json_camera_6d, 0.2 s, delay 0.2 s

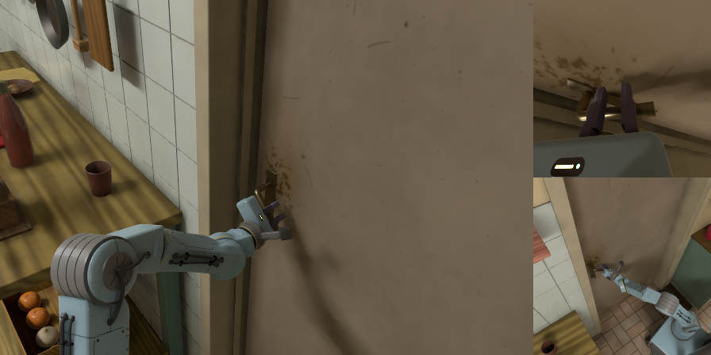R 30 91 1082, 64 -39 66, 46 89 8, 21. Base. Camera 1660, 7 -83 -56
{"arm": {"position": [0.030, 0.091, 1.082], "rotation": [0.618, -0.249, -0.746, 0.458, 0.885, 0.084], "gripper": 0.021}, "base": [0.000, 0.000, 0.000]}

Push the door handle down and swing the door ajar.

{"arm": {"position": [0.025, 0.099, 1.103], "rotation": [0.618, -0.254, -0.744, 0.459, 0.885, 0.078], "gripper": 0.021}, "base": [0.000, 0.000, 0.000]}
